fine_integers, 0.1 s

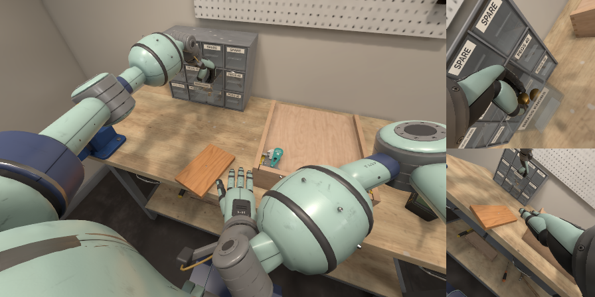R 301 63 101, 20 5 -98, 96 21 21, 30, tips 56 104 74, 27 144 96, 4 153 102, -17 145 97. L 780 337 148, 7 20 -98, -92 38 1, 26, tips 14 -24 124, 24 -66 125, 6 -64 124, -10 -43 55. Camera 125 26 534, 63 22 -74, 33 -94 0
30132,6257,10144,18823,23398,2522,2952,5592,10398,7415,2718,14365,9637,440,15336,10238,-1730,14456,9707,78044,33673,14753,-16467,24684,1859,2643,1446,-2364,12436,2426,-6575,12522,563,-6440,12386,-987,-4333,5548

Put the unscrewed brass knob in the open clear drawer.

30119,6245,10153,18824,23399,2523,2903,5601,10409,7426,2690,14357,9631,434,15351,10220,-1723,14444,9721,77979,33560,15058,-16340,24602,1813,2810,1444,-2273,12441,2429,-6725,12525,563,-6590,12389,-986,-4337,5541
